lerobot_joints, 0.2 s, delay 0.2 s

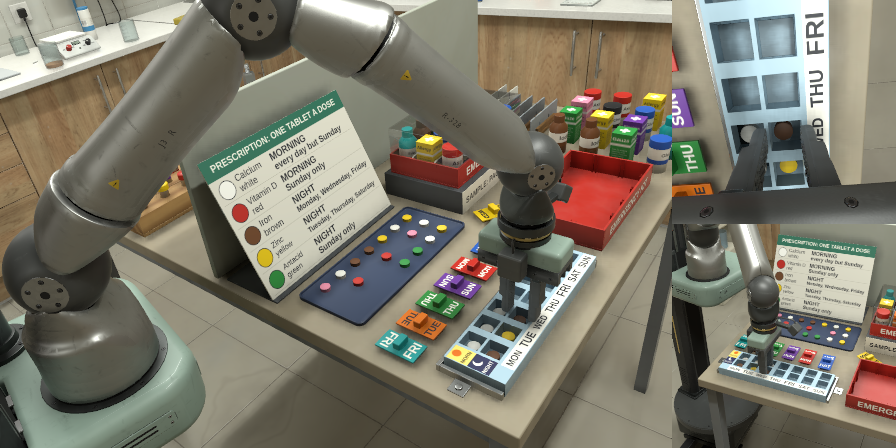R joints 31 43 -1 91 1 46 -43, 527 -298 859, 0 0 -100, 20 -98 0, 28. Torso joints 504. Camera 1 -662 1412, 47 71 -53, 78 -61 -13
{"j1.pos": 30.9, "j2.pos": 43.1, "j3.pos": -0.9, "j4.pos": 91.1, "j5.pos": 0.9, "j6.pos": 45.9, "j7.pos": -43.4, "grip.pos": 25, "t1.pos": 504.0}

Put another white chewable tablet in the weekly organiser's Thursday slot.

{"j1.pos": 24.2, "j2.pos": 39.8, "j3.pos": -0.8, "j4.pos": 94.2, "j5.pos": 0.8, "j6.pos": 46.1, "j7.pos": -36.7, "grip.pos": 25, "t1.pos": 504.0}
